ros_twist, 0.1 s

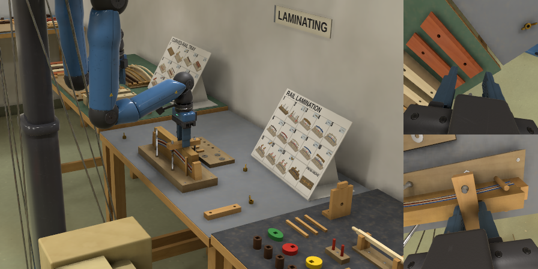R 353 -170 131, 0 0 -100, 0 -100 0, 27. L 337 431 197, 8 6 -99, -78 -62 -10, 44. Base. Camera -539 -1961 935, 44 82 -36, 88 -47 1

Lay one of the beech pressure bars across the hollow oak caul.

right_twist: {linear: {x: 0.002, y: 0.000, z: 0.005}, angular: {x: 0.00, y: 0.00, z: 0.00}}
right_gripper: {position: 0.044}
left_twist: {linear: {x: 0.000, y: 0.000, z: 0.000}, angular: {x: 0.00, y: 0.00, z: 0.00}}
left_gripper: {position: 0.044}
cmd_vel: {linear: {x: 0.000, y: 0.000}, angular: {z: 0.00}}
